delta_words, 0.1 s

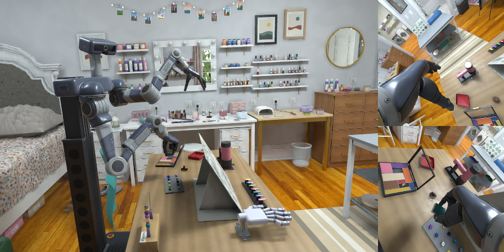R -132 461 1394, -10 99 5, 83 6 55, 14, tips 15 27 124, 15 66 126, 7 45 63, -10 42 56, -22 41 51. L 30 109 1578, 0 100 0, -100 0 0, 96, tips 15 12 123, 21 -106 124, 4 -106 125, -13 -107 122, -28 -104 102. Base. Camera 595, -1 21 98, 100 5 0

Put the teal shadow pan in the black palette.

R left 7 up 1 away 61 tipaway 1 ccw 10 tipleft 1 close 14t501510498i501490498m500500500r500500500l501499501 L right 0
